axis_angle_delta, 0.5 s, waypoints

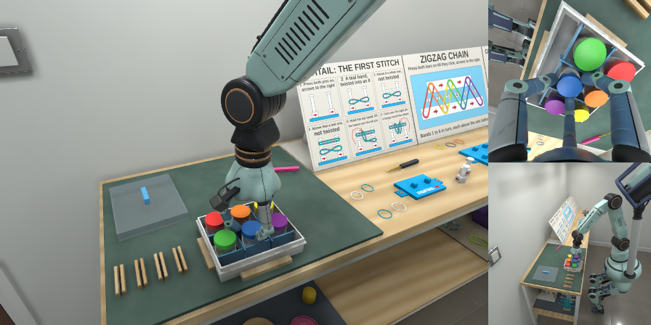R 326 157 58, 1 0 -100, 100 0 1, 43, tips 0 -30 146, 25 15 146, -26 15 146. Base. Camera -40 334 440, 79 -35 -51, -41 -91 0

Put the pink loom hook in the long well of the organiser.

position: 0.0 0.0 3.4; gripper: 4.6; thumb: 0.0 -0.1 0.1; index: 0.1 0.1 0.0; middle: -0.1 0.1 0.1
base: 0.0 0.0 0.0
